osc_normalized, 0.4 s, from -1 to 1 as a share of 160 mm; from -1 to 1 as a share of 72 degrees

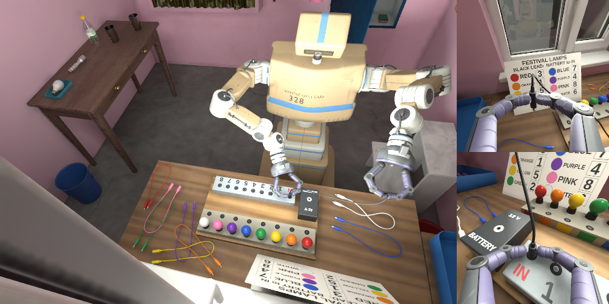R 588 -35 59, 79 41 -46, 48 -88 3, 14, tips 0 -17 129, 0 13 130. L 697 203 346, 89 -19 -42, -21 -98 0, 5, tips 0 12 130, 0 -10 130. Base. Camera 1109 -61 1048, -56 -22 -80, -23 97 -10

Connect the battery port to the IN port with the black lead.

[-0.011, -0.010, 0.013, 0.000, 0.000, 0.000, 0.74, 0.000, 0.007, 0.006, 0.000, 0.020, 0.005, 0.000, 0.000, 0.000, 0.000, 0.000, 0.000, 1.00, 0.000, 0.000, 0.000, 0.000, 0.000, 0.000, 0.000, 0.000, 0.000]
